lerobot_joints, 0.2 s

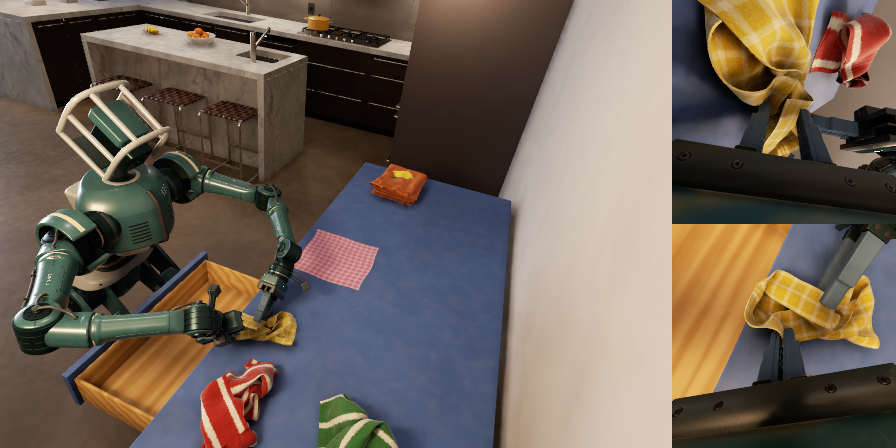R joints 99 50 -100 87 -54 68 -101, 515 -173 888, 0 58 -82, 77 52 37, 2. L joints 82 18 -86 70 -57 50 37, 547 -90 874, 0 -81 -58, 1 -58 81, 31. Torso joints 266. Base. Camera 952 -758 1761, -25 78 -57, 93 37 10
{"right_j1.pos": 99.1, "right_j2.pos": 50.1, "right_j3.pos": -100.3, "right_j4.pos": 87.0, "right_j5.pos": -53.6, "right_j6.pos": 67.7, "right_j7.pos": -100.6, "right_grip.pos": 2, "left_j1.pos": 82.1, "left_j2.pos": 17.7, "left_j3.pos": -85.6, "left_j4.pos": 70.3, "left_j5.pos": -56.8, "left_j6.pos": 49.6, "left_j7.pos": 36.8, "left_grip.pos": 29, "t1.pos": 266.1, "forward.pos": 0.0, "left.pos": 0.0, "turn_left.pos": 0.0}

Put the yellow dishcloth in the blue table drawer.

{"right_j1.pos": 99.1, "right_j2.pos": 50.0, "right_j3.pos": -100.3, "right_j4.pos": 86.9, "right_j5.pos": -53.6, "right_j6.pos": 67.7, "right_j7.pos": -100.5, "right_grip.pos": 2, "left_j1.pos": 82.0, "left_j2.pos": 16.6, "left_j3.pos": -85.3, "left_j4.pos": 69.3, "left_j5.pos": -56.7, "left_j6.pos": 49.3, "left_j7.pos": 36.6, "left_grip.pos": 26, "t1.pos": 266.1, "forward.pos": -0.1, "left.pos": 0.0, "turn_left.pos": 0.0}
